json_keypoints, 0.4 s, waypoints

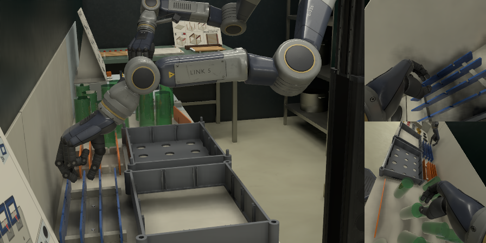R 464 -345 193, 0 0 -100, 42 91 0, 14, tips 15 32 125, 24 61 125, 6 61 125, -10 40 66, -21 39 60. L 665 326 112, 8 0 -100, -100 1 -8, 18, tips 15 -30 124, 24 -63 125, 6 -63 125, -10 -41 66, -21 -39 59. Base. Camera 609 1262 475, -15 -95 -27, -99 17 -3
{"right": {"points": [464.0, -345.5, 313.4, 456.4, -360.5, 193.4, 470.9, -329.5, 193.4], "thumb": [15.2, 32.1, 124.7], "index": [23.7, 61.1, 125.0], "middle": [6.1, 61.5, 125.0], "ring": [-9.7, 40.3, 66.3], "little": [-20.9, 39.3, 59.7]}, "left": {"points": [655.5, 325.5, 231.3, 646.5, 326.1, 110.2, 684.1, 325.8, 113.2], "thumb": [15.4, -30.5, 124.2], "index": [23.9, -62.9, 125.3], "middle": [5.9, -63.5, 125.4], "ring": [-9.7, -40.5, 66.1], "little": [-21.5, -39.4, 59.5]}, "base": [0.0, 0.0, 0.000]}

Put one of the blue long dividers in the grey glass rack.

{"right": {"points": [463.7, -345.0, 312.3, 456.2, -360.2, 192.3, 470.7, -329.3, 192.3], "thumb": [15.3, 32.2, 124.8], "index": [23.7, 61.3, 125.1], "middle": [6.0, 61.7, 125.1], "ring": [-9.7, 40.3, 65.5], "little": [-21.5, 39.4, 59.7]}, "left": {"points": [658.4, 325.8, 200.1, 649.4, 326.0, 78.9, 687.9, 325.8, 82.2], "thumb": [15.5, -29.8, 124.3], "index": [23.7, -63.1, 125.5], "middle": [5.8, -63.8, 125.5], "ring": [-9.7, -40.6, 66.3], "little": [-21.2, -39.4, 59.9]}, "base": [0.0, -0.1, 0.000]}
